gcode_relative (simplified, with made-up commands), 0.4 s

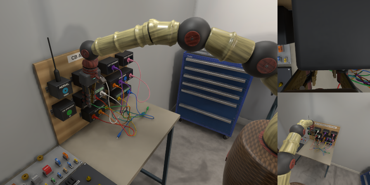R 838 306 229, 18 2 -98, 12 -99 0, 23. Camera 159 736 743, 55 -66 -52, -77 -64 1

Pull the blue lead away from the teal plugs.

G91 G1 X-27.3 Y25.0 Z53.3
